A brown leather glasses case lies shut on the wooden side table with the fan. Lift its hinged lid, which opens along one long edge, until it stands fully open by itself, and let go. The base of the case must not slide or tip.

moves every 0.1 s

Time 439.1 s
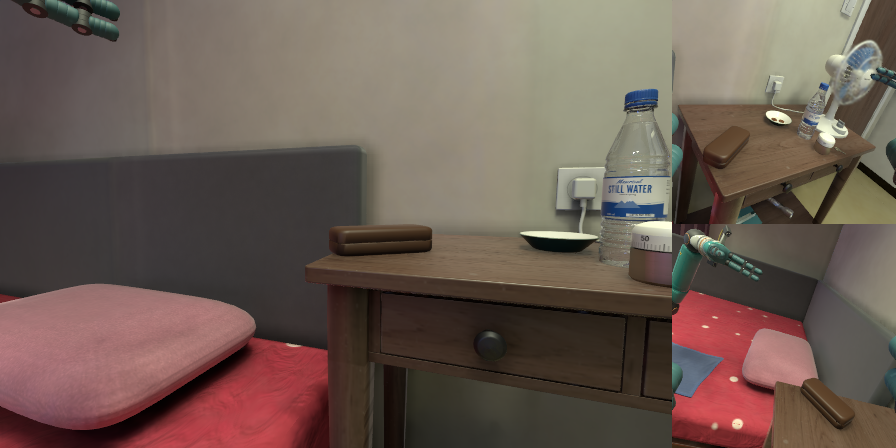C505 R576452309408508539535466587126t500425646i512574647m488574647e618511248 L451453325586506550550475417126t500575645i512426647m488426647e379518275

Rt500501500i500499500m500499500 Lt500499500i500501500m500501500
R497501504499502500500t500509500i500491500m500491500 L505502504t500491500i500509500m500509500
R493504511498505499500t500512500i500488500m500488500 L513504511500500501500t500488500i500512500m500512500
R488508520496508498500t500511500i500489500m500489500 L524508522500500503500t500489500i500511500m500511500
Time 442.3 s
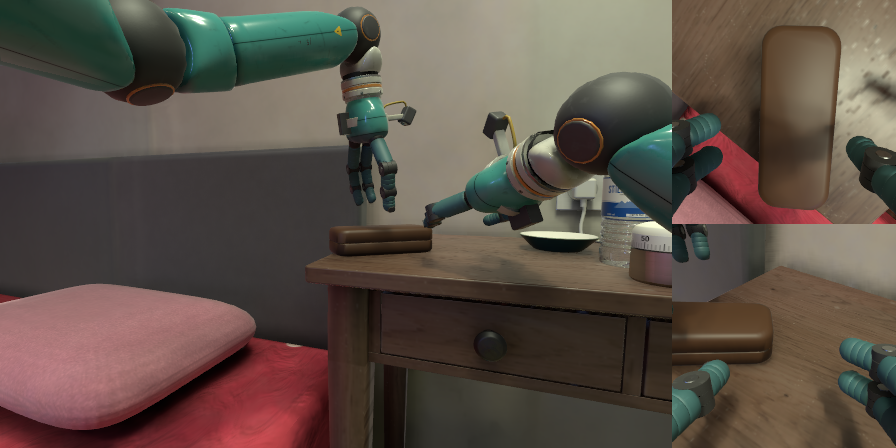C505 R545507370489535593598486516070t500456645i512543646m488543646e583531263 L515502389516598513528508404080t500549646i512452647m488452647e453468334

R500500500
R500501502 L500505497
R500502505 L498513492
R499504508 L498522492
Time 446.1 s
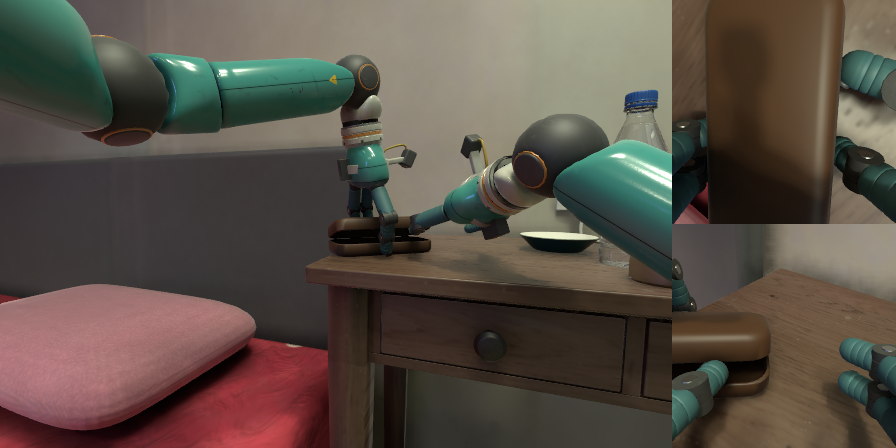C505 R543511383489534593598486516071t500455645i512543646m488543646e579527268 L516518386517598514529508405058t500535644i512460646m488461646e448478334

R499498506 L501504499
R498498507t500501500 L501502499t500487498i500514499m500513499
R498498507 L501500499t500499500i500499500m500500501
R499498505 L501499499t500501500i500498500m500498500
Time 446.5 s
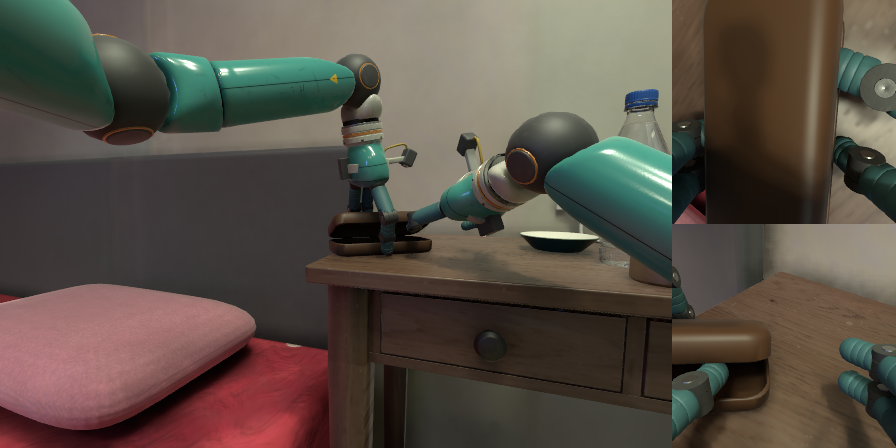C505 R542510385489534593598486516070t500456645i512543646m488543646e577526270 L516518386516598513528508404059t500537645i512460646m488461646e449477334

Rt500501501 Lt500502500i500497500m500497500
R499499501 L500499500t500503500i500497500m500497500
R499499501t500500501 Lt500509500i500492500m500492500
R500498501 L499499502t500518500i500483500m500485500
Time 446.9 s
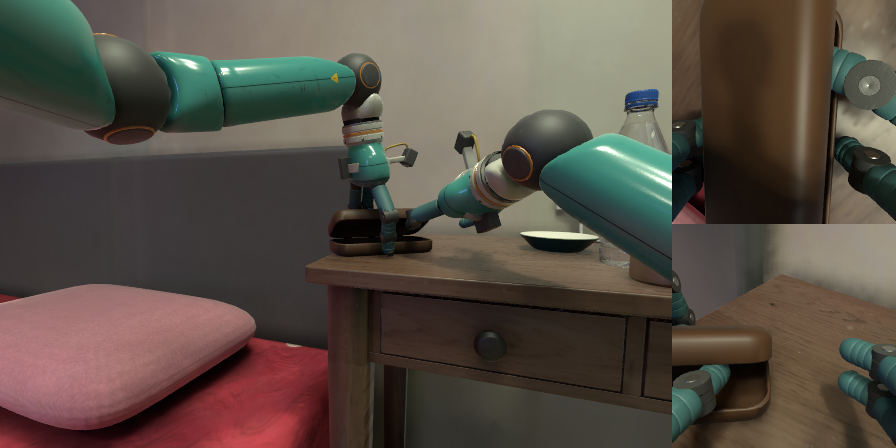C505 R542510386489534593598486516070t500456646i512543646m488543646e577525271 L516518386516598513528508404068t500541645i512456646m488456646e449477334

R500497502 L499499503t500521500i500476499m500480500
R500497502t500500499 L499498503t500517500i500486500m500486500
R499497502 L499497502i500495500
R499496502 L499494502
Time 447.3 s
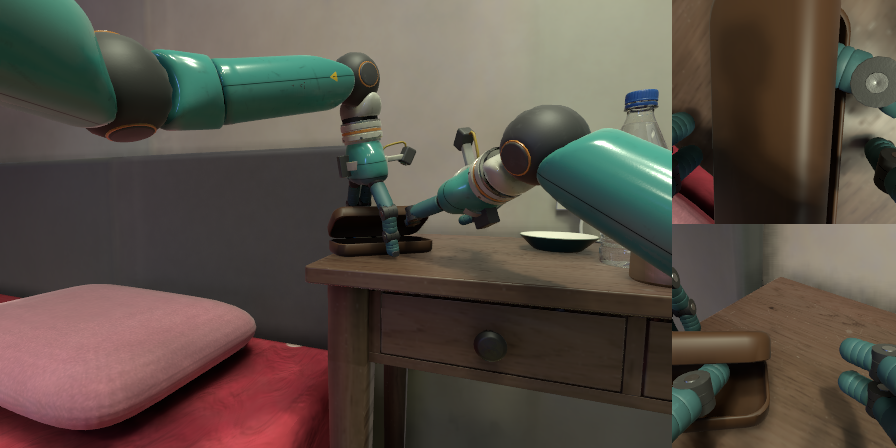C505 R542508387489534593598487516070t500456645i512543646m488543646e577524272 L516517387516598513528508404107t500562645i512436647m488439647e449476334

R499496502 L498489503
R499497502 L497479502
R500497502 L496468501
R500497503 L493461497503500499500
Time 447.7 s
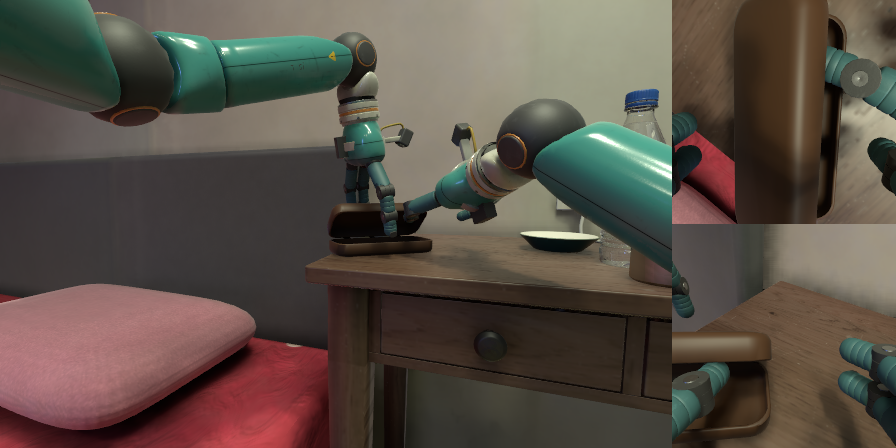C505 R541507387489534593598487516070t500456645i512543646m488543646e576523273 L514508388517598513528508404108t500563645i512438647m488439647e450472334

R499497504 L489459493507499497500
R498495505 L481464488511498496500
R498493507 L472471483514498494500
R498493508 L468481481516499494500
